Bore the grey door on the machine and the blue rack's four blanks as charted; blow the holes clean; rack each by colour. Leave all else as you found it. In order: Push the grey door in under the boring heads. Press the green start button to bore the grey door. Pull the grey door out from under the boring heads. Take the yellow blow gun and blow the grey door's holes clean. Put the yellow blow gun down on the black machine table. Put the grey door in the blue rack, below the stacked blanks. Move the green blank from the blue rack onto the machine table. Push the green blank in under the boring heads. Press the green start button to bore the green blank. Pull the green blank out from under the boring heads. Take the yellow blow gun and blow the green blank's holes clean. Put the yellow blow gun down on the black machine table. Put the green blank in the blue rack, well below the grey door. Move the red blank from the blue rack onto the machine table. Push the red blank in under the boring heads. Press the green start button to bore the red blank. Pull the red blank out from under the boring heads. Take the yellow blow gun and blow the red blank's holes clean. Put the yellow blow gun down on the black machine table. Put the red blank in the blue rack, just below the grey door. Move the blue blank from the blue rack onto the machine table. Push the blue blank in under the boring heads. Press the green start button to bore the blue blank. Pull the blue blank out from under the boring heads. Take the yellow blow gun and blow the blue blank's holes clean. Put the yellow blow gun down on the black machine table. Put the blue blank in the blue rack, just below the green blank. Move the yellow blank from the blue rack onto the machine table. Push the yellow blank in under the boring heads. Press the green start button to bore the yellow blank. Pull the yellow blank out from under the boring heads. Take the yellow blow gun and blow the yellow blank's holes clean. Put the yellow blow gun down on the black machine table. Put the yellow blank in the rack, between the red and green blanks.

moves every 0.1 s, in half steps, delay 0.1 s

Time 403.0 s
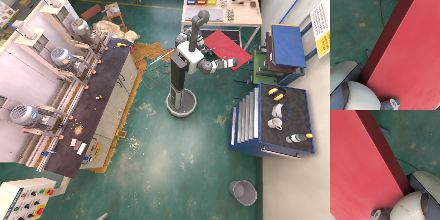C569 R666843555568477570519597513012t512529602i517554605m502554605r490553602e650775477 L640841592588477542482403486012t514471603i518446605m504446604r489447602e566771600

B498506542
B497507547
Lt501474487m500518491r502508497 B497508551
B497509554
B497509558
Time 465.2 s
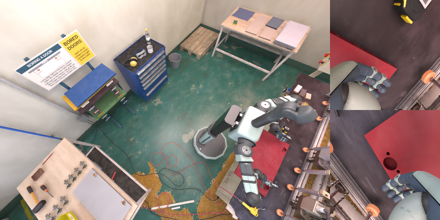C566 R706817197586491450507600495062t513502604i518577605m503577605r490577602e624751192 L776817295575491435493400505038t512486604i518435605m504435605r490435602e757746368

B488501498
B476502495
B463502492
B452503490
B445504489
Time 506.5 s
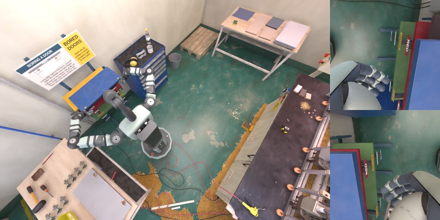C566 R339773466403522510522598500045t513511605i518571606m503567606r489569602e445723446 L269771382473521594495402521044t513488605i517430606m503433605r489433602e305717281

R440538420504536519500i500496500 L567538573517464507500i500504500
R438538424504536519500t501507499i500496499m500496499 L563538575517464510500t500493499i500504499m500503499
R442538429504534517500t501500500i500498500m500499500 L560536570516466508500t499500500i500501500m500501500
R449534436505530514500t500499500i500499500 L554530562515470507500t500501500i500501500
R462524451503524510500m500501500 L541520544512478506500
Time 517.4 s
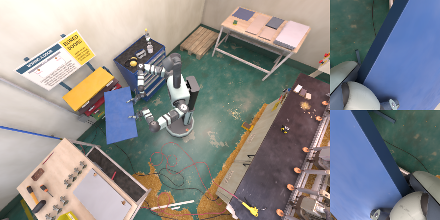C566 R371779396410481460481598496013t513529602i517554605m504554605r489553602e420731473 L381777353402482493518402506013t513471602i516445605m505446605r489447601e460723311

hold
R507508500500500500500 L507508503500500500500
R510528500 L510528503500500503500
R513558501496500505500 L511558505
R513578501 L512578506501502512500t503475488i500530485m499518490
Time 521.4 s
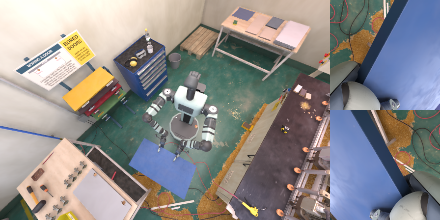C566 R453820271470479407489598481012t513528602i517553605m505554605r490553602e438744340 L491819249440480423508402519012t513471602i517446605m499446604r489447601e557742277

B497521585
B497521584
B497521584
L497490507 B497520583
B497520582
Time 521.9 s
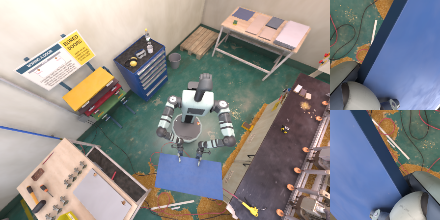C566 R512820245505479402496598479012t513528603i517553605m505553605r490553602e470744307 L555819238470480407501402521012t513471602i517446605m499446604r489447601e603742286

B497520579
B497519576
B497518574
B498518572
B498517568
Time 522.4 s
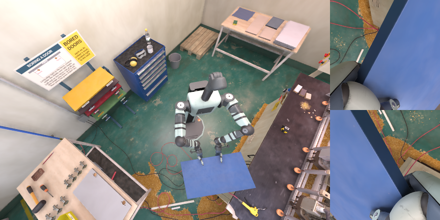C566 R566820240533479408503598478012t513528603i517553605m505554605r490553602e508744287 L610819246499480402495402520012t513471602i517446605m499446604r489447601e641742306

Lt501474488m505520490r501507498 B498516565
B498515562
B498514556
R498492504495500496500 Lm502519491 B498513551
B499512548
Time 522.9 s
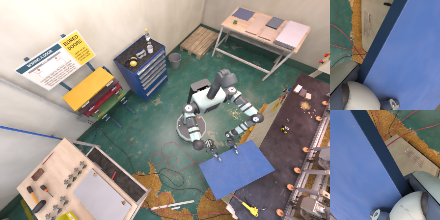C566 R608820248554479418507598480012t513528603i517553605m505553605r490553602e541744280 L649819264522480404491402518012t513471602i517446605m502446604r489447601e666742330

B499511543
B499510539
B499508532
B500506527
B500505522
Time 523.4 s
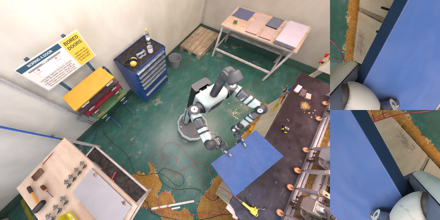C566 R633820258565479427510598481012t513528603i517553605m505553605r490553602e564744279 L671819280536480409488402517012t513471602i517445605m503446605r489447602e679742349

R497492502 B500504516
B499503510
hold
R498492504497500495500 B505498507
B515494518
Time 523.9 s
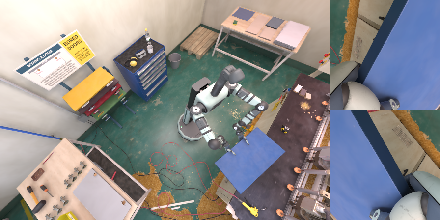C566 R640820261569479430511598481012t513528603i517553605m505553605r490553602e571744280 L677818285540480411488402516012t513471602i517445605m503446605r489447602e683742356

B526490533
B536488544
L502498496490500497500 B542486551
L502494499488500497500 B542486551
B539487548
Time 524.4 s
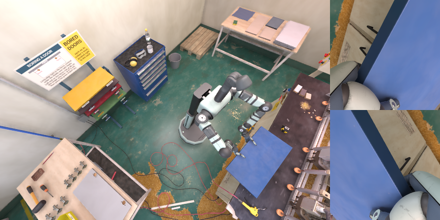C566 R664821254578479441513598483012t513528603i517553605m505553605r490552602e590745265 L698819283553480417485402514012t513470602i517445605m503446605r489447602e691742355

B531489539
L490488507 B520493526
L489488505489502495500 B509497512
L491488504
hold
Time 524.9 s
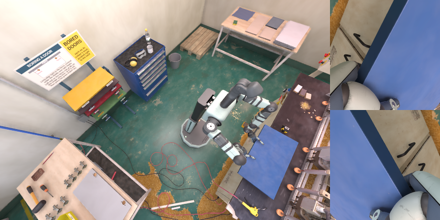C566 R682820252584479450515598484012t513528603i517553605m505553605r490552602e611744253 L712819284561479423483402514012t513470602i518445605m503446605r489447602e699741354

hold
hold
hold
R503494500499498496500
hold
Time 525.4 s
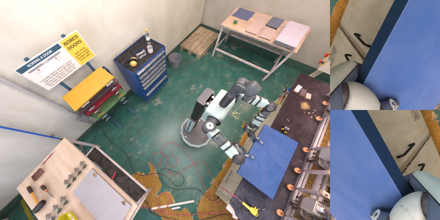C566 R681820252584479450515598484012t513528603i517553605m505553605r490552602e610744253 L712819284560479423484402514012t513470602i518445605m503446605r489446602e699742354

hold
hold
R501506502498500501500 L501504502494500499500
R509522499 L507522500
R515544497499498496500 L512544496492500496500
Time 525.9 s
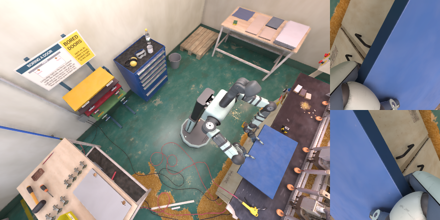C566 R682822252584481450513598484012t513528603i517553605m505553605r489552602e610745253 L712820284561481423485402513012t513470602i517445605m503446605r489446602e699742354

R521556495500498493500 L518554494490500493500
R518560497500498493500 L515558497
R512554499 L509552499
R504542502 L503540500492500496500
R500530503500500497500e512536521 L497530502493500497500
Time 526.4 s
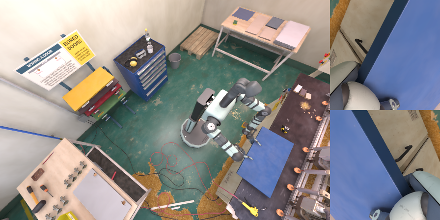C566 R687838250585480450514598485012t513528603i517553605m505553605r489552602e615758259 L717837283562480424484402513012t513470602i517445605m503446605r489446602e695754349

R498520504504500499500 L497520502494500499500
R498512504504500499500 L497512502496502501500
R497506502503500500500 L497504502496502501500
R498498501502500499500 L497498502494500499500
hold
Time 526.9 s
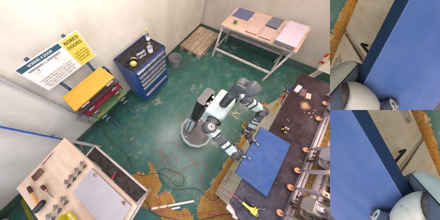C566 R687845251585486450510599489012t513528603i517553605m505553605r489552602e615762261 L717843283562485423488401510012t513470602i518445605m503445605r489446602e694759350

hold
hold
R498496504501500494500t500515495i500485495m499491496r501495498 L497496502498500497500t500486495i499516494m501510496r501505498
Rt501500500i500499500m500499500r500499500 L497496502499500498500t500499500i500501500m500501500r500501500
R496494505500500497500t500499500i500501500m500501500r500501500 Lt500501500i500499500m500499500r500499500
L495496503497502500500r500499500
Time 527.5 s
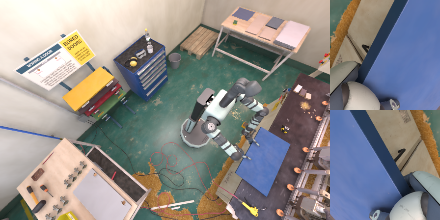C566 R687845251585486449511599490014t513527603i518554606m504554605r490553602e615763260 L717843283563487423489401508014t513471603i517444605m504445605r489446602e695760350

R497496502502500499500t500499500i499499499m500499499r500499499 L495496503t500501500i500501500m500500499
R495498503503498500500t500498500i499499499m500499499r500499499 L495498503500500503500t500502500i500501500r500500499
R495496503502498503500t500495500i499503499m501503499r500503499 L495498503t500505500i500497499m500497499r500496499
R495496503502500503500t499491501i500507499m500507499r500508500 L493498505502500503500t500511501i500493499m500493500r500492500
R490498507t499488501i500511499m499511499r500513500 L491498509t500514502i500489499m500488500r500488500
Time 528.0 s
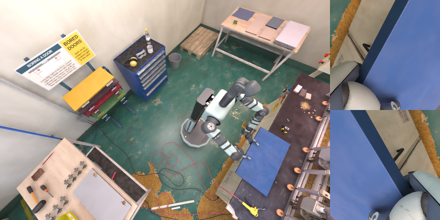C566 R687844251585487450510599491020t513525603i517558605m505558605r489557602e615762260 L716843283563487423490401509020t513474603i517441606m503441605r489442602e695759350

R485500513502500503500t500487501i501512500m499512500r500513500 L488500514t500515501i500489500m500488500r500489500
R473500521t500487501i500510501m499511501r500511500 L475500523501500502500t500514501i500490500m500489500r500490500e499494496
R462500530t500487501i500509501m500510501r500510500 L462500532t500513500i500490500m500491500r500490500
R450500540t500488500i500509500m500510500r500510500 L453498541t500512500i500490500m500490500r500490500
R447496543t500488500i500510500m500510500r500510500e505494504 L452496546t500512500i500492500m500490500r500489500
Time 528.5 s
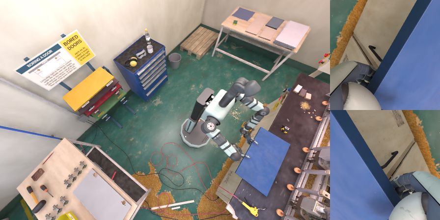C566 R681844255586490449508599493055t513507605i517574606m504574606r489574602e614761258 L711843288563489423492401507057t513494605i517425605m503425605r489426602e695758350

R445490530500502500500t500489499i500511499m500511499r500510500e507486503 L463490551t500511499i500493500m500489500r500490500
R444482508t500490499i500509499m500509500 L482482554500498500500t500509498i500493499m500492500r500491500
R444470481500504500500r500506500 L510470559500496500500i500495499
R443458457502508499500 L535458566500494500500i500497499
R439450443502508499500 L547452570498492501500
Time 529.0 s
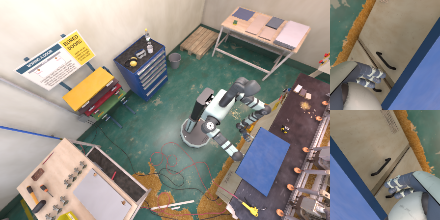C566 R668842261585490448508599493081t513491604i518588604m504588605r489587602e614755258 L704840300564490424492401507081t512509604i518413605m503411605r489411602e696752351

R437446437500508497500 L551448572498492501500
R439444435499508498500e503430500 L552448573499492498500
R440446437500508500500e507434510 L553450570499492498500
R443450440502508499500 L550452567498492501500e484466484
R448454444500508497500 L547456562498492501500e484480484
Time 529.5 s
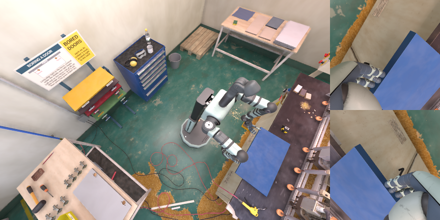C566 R650826242580490441508599493081t513489603i518589604m504589605r489590602e615737257 L719826321570489429492401507081t512511603i518411604m503411605r489410602e694736348

R461464459499506498500 L535466549e486492488
R474476474 L520478532500496500500e494498492
R483488487500502500500 L508488519e502500499
Le500498500
hold
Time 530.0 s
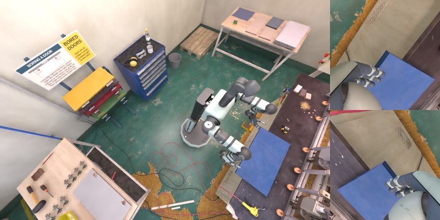C566 R642818232578489438508599494081t513489603i518589604m504589605r489590602e617731260 L728818332573490432493401507081t512511603i518411604m503411605r489410602e691734344

hold
hold
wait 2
R495500503 L496500505
hold
hold
